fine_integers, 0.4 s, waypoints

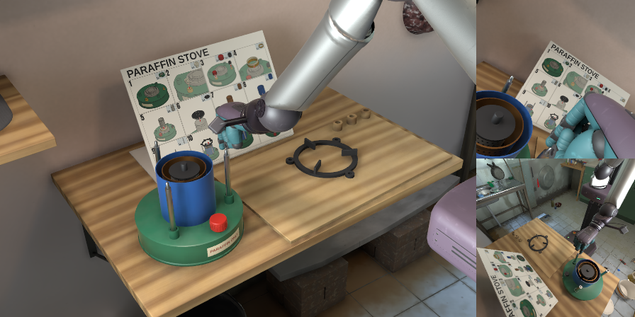R 594 277 216, 33 7 -94, 94 -7 32, 0, tips 21 44 80, 17 48 125, 6 43 74, -10 40 66, -22 39 60. Base. Camera -318 747 868, 73 -40 -56, -51 -86 -4
59408,27657,21562,21337,20122,4318,0,2072,4368,8037,1712,4820,12465,573,4329,7398,-998,4002,6579,-2223,3871,5964,0,0,0

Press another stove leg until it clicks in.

57275,35869,23562,21374,20052,4329,0,2069,4383,8030,1674,4763,12428,571,4284,7468,-1000,4002,6569,-2177,3885,5922,-11,-10,-5
